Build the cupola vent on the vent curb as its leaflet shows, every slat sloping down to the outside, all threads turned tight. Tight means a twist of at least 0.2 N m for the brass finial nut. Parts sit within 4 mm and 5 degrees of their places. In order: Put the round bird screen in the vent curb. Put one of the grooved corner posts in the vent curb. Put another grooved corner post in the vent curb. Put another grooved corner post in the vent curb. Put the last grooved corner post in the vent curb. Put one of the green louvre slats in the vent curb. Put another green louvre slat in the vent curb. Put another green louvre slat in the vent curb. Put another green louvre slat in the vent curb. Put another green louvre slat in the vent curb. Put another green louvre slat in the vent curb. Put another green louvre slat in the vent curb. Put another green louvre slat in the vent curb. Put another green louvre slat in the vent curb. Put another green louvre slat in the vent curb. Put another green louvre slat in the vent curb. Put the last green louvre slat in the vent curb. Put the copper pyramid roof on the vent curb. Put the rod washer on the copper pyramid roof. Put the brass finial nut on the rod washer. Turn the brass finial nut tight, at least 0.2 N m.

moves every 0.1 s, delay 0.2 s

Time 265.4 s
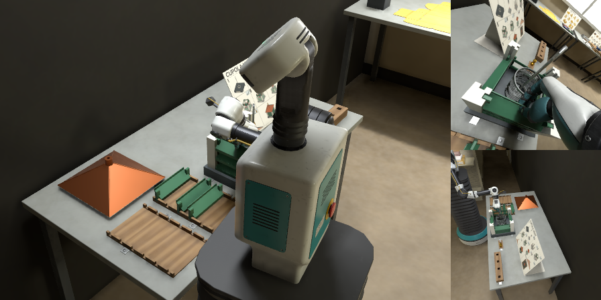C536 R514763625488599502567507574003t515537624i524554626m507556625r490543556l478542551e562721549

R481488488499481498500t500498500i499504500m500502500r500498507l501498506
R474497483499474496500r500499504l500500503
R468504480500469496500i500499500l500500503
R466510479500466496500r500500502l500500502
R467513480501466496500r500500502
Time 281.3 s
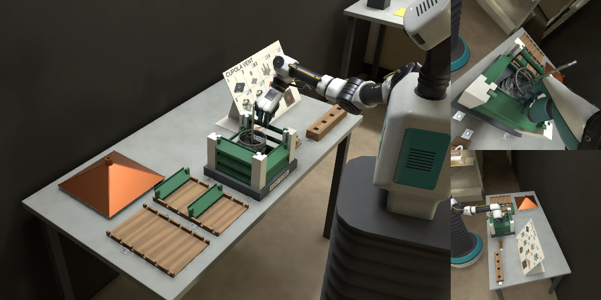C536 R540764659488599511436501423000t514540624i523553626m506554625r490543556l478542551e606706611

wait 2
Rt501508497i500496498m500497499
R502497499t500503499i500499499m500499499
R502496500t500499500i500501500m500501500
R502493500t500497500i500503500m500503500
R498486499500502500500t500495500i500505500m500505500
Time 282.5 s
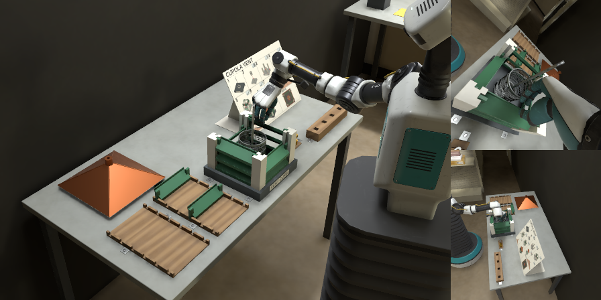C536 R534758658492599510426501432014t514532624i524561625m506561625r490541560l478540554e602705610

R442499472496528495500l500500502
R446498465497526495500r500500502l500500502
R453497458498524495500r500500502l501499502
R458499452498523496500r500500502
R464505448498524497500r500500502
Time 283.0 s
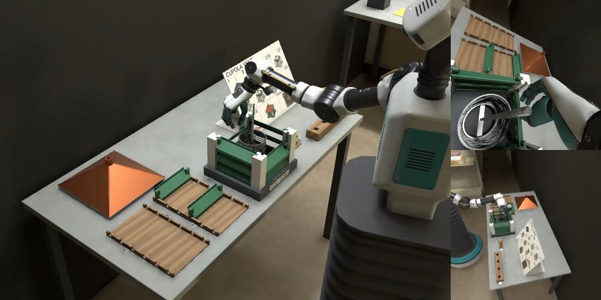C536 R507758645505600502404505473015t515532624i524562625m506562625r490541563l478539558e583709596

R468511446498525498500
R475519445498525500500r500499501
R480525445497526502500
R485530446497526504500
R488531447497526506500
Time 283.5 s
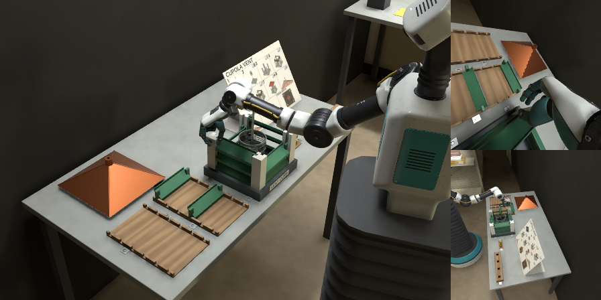C536 R490762621508600495401509511015t515532624i524562625m506562625r490541565l479539559e576719578

R491531451497523507500
R493529458498519506500
R496528470499513504500
R498524483499507503500
R500517493
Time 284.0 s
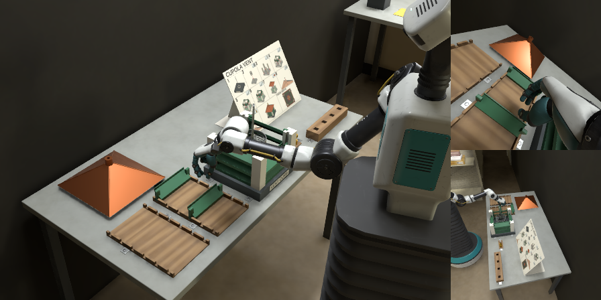C536 R484779596495599489414502551015t515532624i524562625m506562625r490540566l479539559e579729555

R501510498
R501504499
R501501499
hold
hold
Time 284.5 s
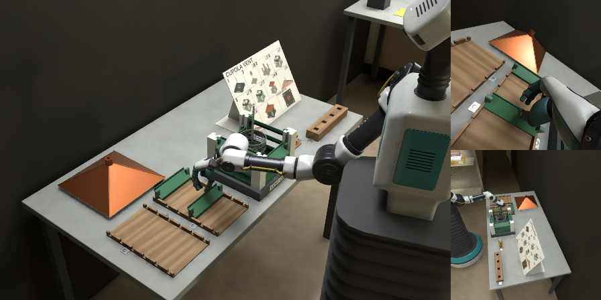C536 R483787591492599488417500556015t515532624i524562625m506562625r490540566l479539559e579730551

R500502499
R499507499
R499511499
R500513499501501500500
R501511499
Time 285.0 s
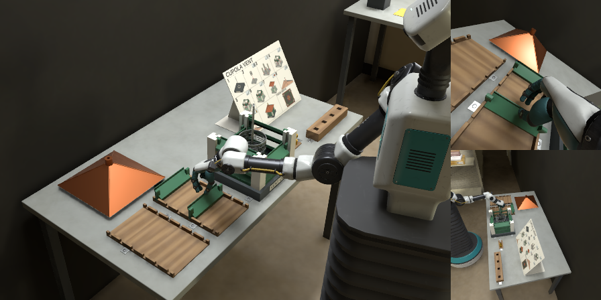C536 R483790591492599488417500556015t515532624i524562625m506562625r490540566l479539559e579729551

R501507498
R500503499
hold
hold
hold
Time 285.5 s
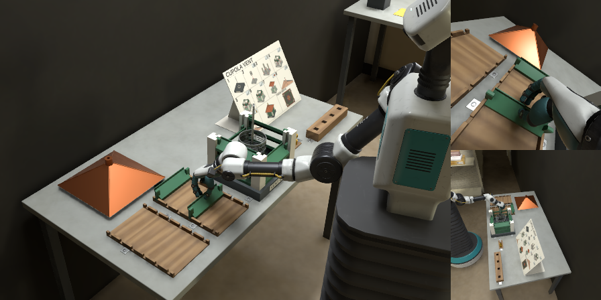C536 R482795591492599489418500557015t515532624i524562625m506562625r490540566l479539559e577728552

R501498499
Rt500504500i500495500m500495500
hold
Rt500504500i500495500
Rt500504500i500495500m500495500
Rt500504500i500495500m500495500
Rt500504500i500495500m500495500
R501497499t500501500m500498500
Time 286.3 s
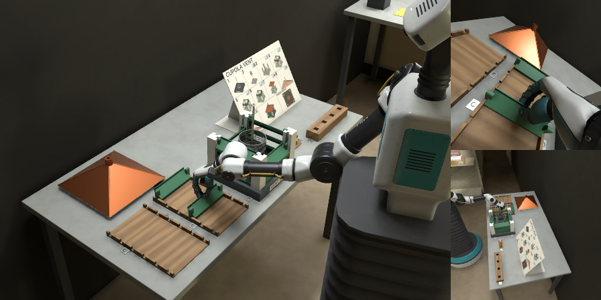C536 R482795591492599489418500557005t515537624i524556626m506556625r490540566l479539559e578728552

R501494499t500504499i499498499m500499499
R501490498t501509497i499496498m499497498r500500498l500501498
R500482498t501512495m499496497r500500497l501500497
R500476499t501511496i499495498
R500475499t501511496i498494498m500495498r500500497l501501497
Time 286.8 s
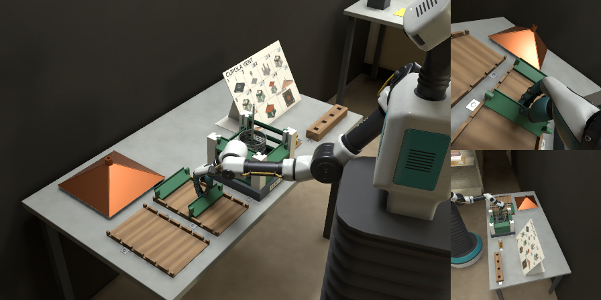C536 R483792591492599489418500557000t515539624i524553625m506553625r490540565l479539558e579729551

R501479499r500500497l501500498
R501487499l500500498
Rr500500497l500500498
hold
hold
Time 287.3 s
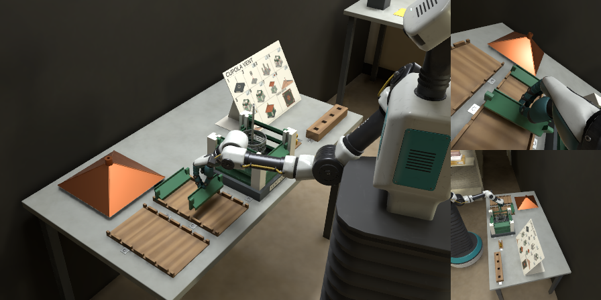C536 R483783591492599489418500557000t515539624i523553626m506552625r490540561l479539555e579730550

Rr500501498l500501498
hold
R500498499
Rr499501499l500501499
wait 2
R503489500r500501499
R505478502501499499500
R510463504502499499500
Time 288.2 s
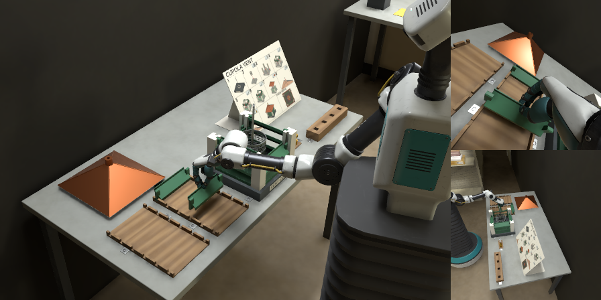C536 R482783591492599489418500557000t515539624i523553626m506552625r490541557l478541551e580730550

R514451506503499499500
R519442508503499499500
R523440511502499500500
R531448516501499501500
R538457522501500502500
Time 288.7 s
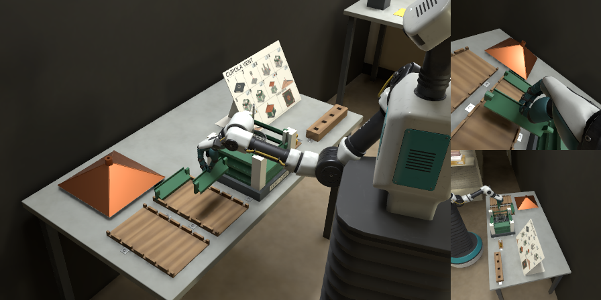C536 R488764595493599492417499556000t515539624i523553626m506552625r490542556l478541551e582731551

R545471529501501502500
R551481533
R554489535500501501500
R554492535
R550494531499501499500
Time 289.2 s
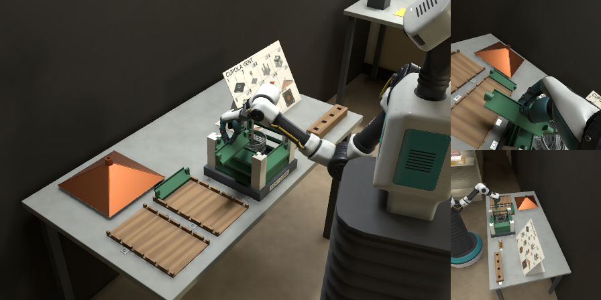C536 R508746607490599495417495556000t515539624i523553626m506552625r490542556l478541551e596736565

R546494528499501497500
R543495525500501496500
R540497524500501495500
R533502520500501494500
R521508512499501495500
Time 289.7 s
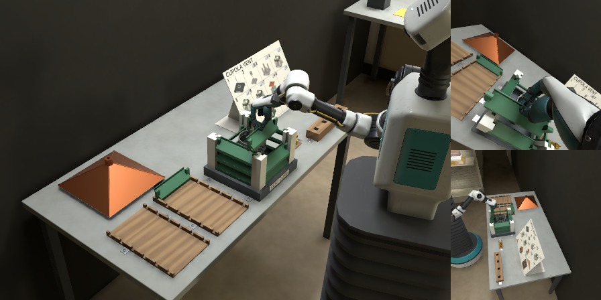C536 R536743625493600495418497558000t515539624i523553626m506552625r490542556l478541551e636720600

R510512505
R503511502
R500507500501500499500
R499503499
hold
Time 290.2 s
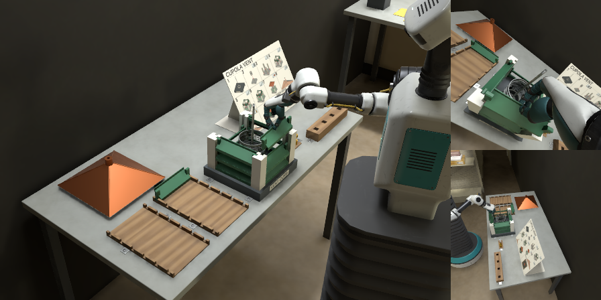C536 R544748630498600494419502559000t515539624i523553626m506552625r490542556l478541551e644712606

hold
hold
R499499499
hold
R499501498
R498502498
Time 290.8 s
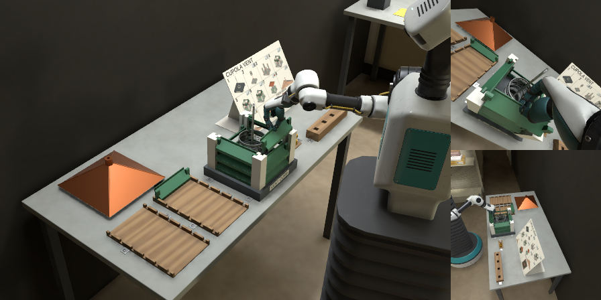C536 R544749630499600494419502559000t515539624i523553626m506552625r490542556l478541551e643714604

R498505498
R499507498
R498506497
R497504496
R498502497499500501500
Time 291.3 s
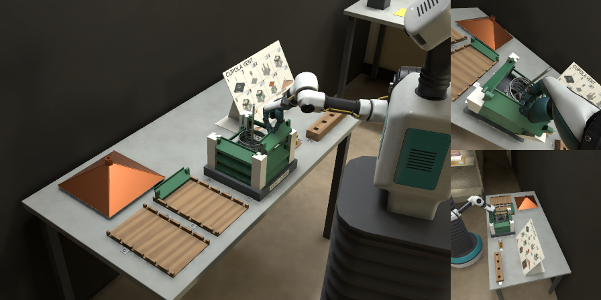C536 R544752630499600494419503559000t515539624i523553626m506552625r490542556l478541551e642718601

R500502499498500502500
R501503501497500503500t500510497i499495498r500501499
R502504502496500503500
R501503501
R501501501499500501500
